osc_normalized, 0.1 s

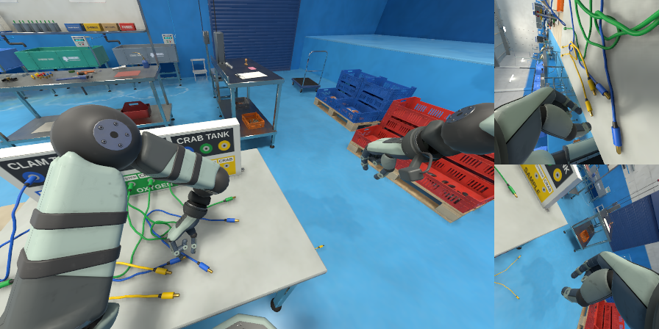R 476 -272 1078, 8 -19 -98, 91 42 -1, 11, tips 13 22 104, 13 56 105, 5 36 62, -8 34 55. L 299 200 875, -48 -27 -83, 54 -84 -4, 10, tips 12 -23 105, 12 -56 105, 6 -36 62, -8 -34 55. Base. Head 7 41. Camera 137 8 1369, 74 9 -66, 12 -99 0

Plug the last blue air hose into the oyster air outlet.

[0.000, 0.000, 0.000, 0.000, 0.000, 0.000, 0.72, 0.000, 0.000, 0.000, 0.000, 0.000, 0.000, 0.000, 0.000, 0.000, 0.000, 0.000, 0.000, 0.000, 0.000, -0.029, 0.000, 0.000, 0.000, 0.74, 0.000, 0.000, 0.000, 0.000, 0.000, 0.000, 0.000, 0.000, 0.000, 0.000, 0.000, 0.000, 0.000, 0.000, 0.000, 0.000, 0.000]
